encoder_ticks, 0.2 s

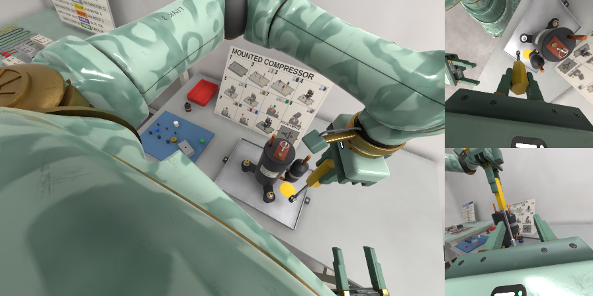R joints -34 12 3 113 150 -62 74, 293 -162 215, 68 69 25, 71 -70 1, 60. L joints 97 13 -92 110 125 -107 79, 351 -6 319, 1 0 -100, 80 61 1, 28. Torso joints 403. Base. Head 44 59. Camera 94 47 664, 37 36 -86, 69 -72 0
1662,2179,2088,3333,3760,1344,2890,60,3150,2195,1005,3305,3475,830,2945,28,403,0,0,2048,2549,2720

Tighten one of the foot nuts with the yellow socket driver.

1662,2179,2088,3333,3759,1345,2890,60,3175,2226,989,3333,3483,859,3034,0,403,0,0,2048,2547,2719
